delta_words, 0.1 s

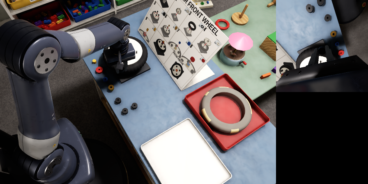R -68 737 507, -1 100 -1, -93 -1 -36, 24. Base. Camera 843, 0 88 47, 100 0 0

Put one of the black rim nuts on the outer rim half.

R left 7 up 12 away 24 ccw 22 close 23 B500500500
